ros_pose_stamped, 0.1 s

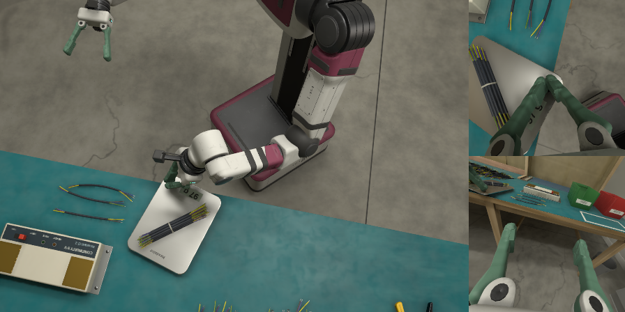R 531 -245 854, 67 71 -23, 72 -69 -1, 100. L 524 187 797, 51 -18 -84, -32 -95 0, 0. Camera 570 539 1827, -20 -29 -93, -84 55 1
right_pose: {position: {x: 0.5313, y: -0.2450, z: 0.8541}, orientation: {x: -0.722, y: -0.304, z: -0.569, w: 0.250}}
right_gripper: {position: 0.1000}
left_pose: {position: {x: 0.5236, y: 0.1868, z: 0.7973}, orientation: {x: 0.947, y: -0.156, z: 0.278, w: 0.047}}
left_gripper: {position: 0.0000}

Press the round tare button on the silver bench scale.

right_pose: {position: {x: 0.5310, y: -0.2447, z: 0.8544}, orientation: {x: -0.722, y: -0.304, z: -0.569, w: 0.249}}
left_pose: {position: {x: 0.5251, y: 0.1866, z: 0.7908}, orientation: {x: 0.947, y: -0.156, z: 0.278, w: 0.048}}
